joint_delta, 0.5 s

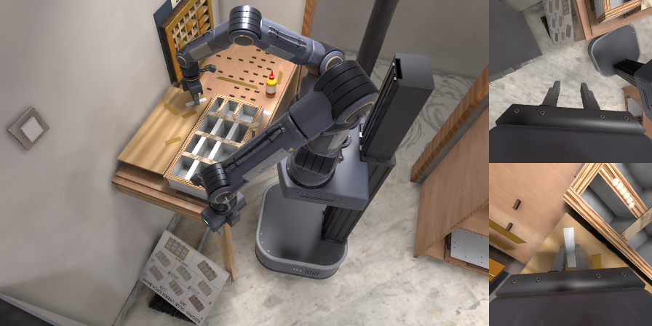R joints -34 67 -53 82 36 51 127, 550 -163 899, 0 0 -100, -56 83 0, 17. L joints 78 -3 39 116 -17 55 -65, 279 425 1051, 0 -1 -100, -58 -81 1, 40. Torso joints 583. Base. Camera 151 770 1879, 12 -55 -83, -98 -19 -2

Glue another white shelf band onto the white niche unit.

R456430496560452504415495 B500500500
